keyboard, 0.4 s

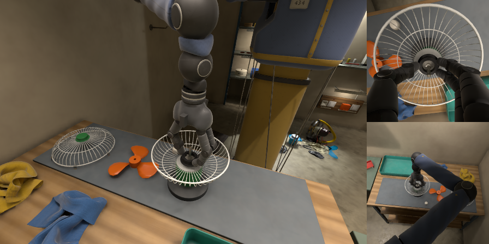R 33 348 395, 1 100 1, 83 0 -56, 39, tips 0 -31 176, 15 30 178, -15 30 178. Base. Camera 490, 2 51 86, 100 -4 0

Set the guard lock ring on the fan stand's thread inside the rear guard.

> d2 w2 e42 x15
